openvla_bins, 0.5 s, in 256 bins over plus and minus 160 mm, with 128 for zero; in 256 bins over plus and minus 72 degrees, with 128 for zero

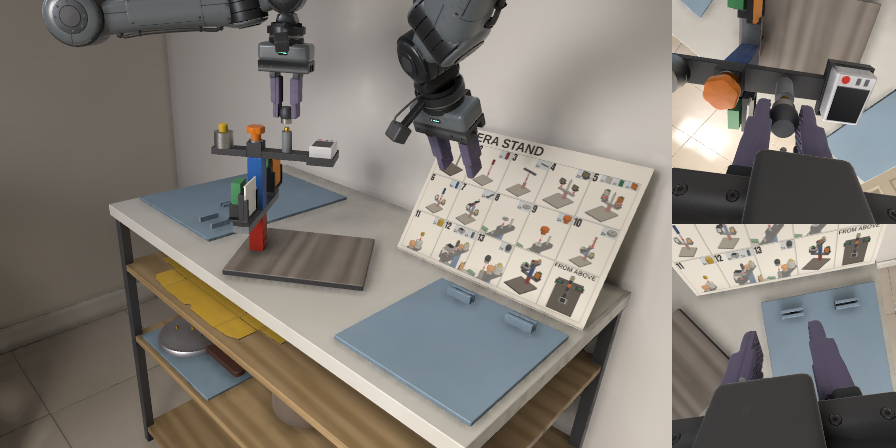R 197 -97 841, 35 65 68, 69 31 -65, 43. L -94 -216 1004, -4 92 40, 98 11 -17, 25. Base. Camera 511, 4 -92 -39

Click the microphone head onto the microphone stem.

128 128 128 128 128 128 116 129 132 131 128 129 128 1 128 128 128
